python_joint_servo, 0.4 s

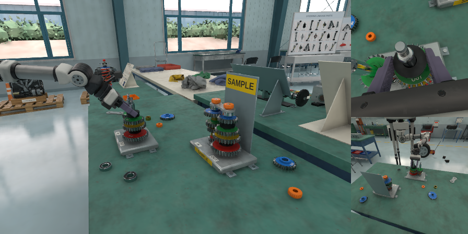R joints -99 93 94 132 110 42 -28, 692 152 146, 69 -19 -70, -26 -97 0, 51. Torso joints 640. Base. Camera 383 -542 389, 56 75 -35, 79 -61 -3
arm.servo_j([-1.724, 1.629, 1.647, 2.308, 1.915, 0.738, -0.485])
arm.gripper.move(0.051)
torso.move(0.640)
base.move(0.000, 0.000, 0.000)

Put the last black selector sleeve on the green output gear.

arm.servo_j([-1.726, 1.623, 1.653, 2.305, 1.912, 0.733, -0.480])
arm.gripper.move(0.041)
